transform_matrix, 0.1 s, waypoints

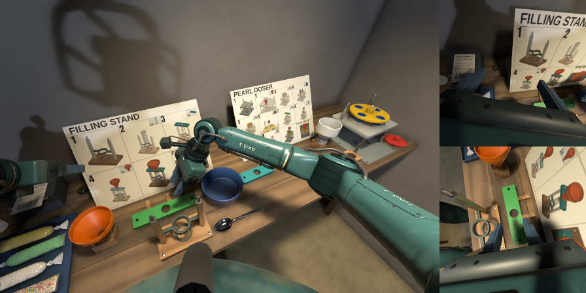R 450 91 126, -17 52 -84, 95 32 1, 42. L 451 382 225, 70 4 -71, 5 -100 -1, 110. Base. Camera 112 -9 578, 74 -7 -67, -10 -99 0
right matrix: -0.272 0.947 -0.168 0.450 0.791 0.320 0.522 0.091 0.548 0.009 -0.836 0.126; gripper: 0.042
left matrix: 0.713 0.051 0.700 0.451 0.030 -0.999 0.043 0.382 0.701 -0.009 -0.713 0.225; gripper: 0.110
base: 0.000 0.000 0.000

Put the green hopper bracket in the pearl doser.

right matrix: -0.270 0.949 -0.164 0.451 0.791 0.316 0.524 0.092 0.549 0.012 -0.836 0.113; gripper: 0.062
left matrix: 0.711 0.042 0.702 0.451 0.023 -0.999 0.037 0.382 0.703 -0.010 -0.711 0.225
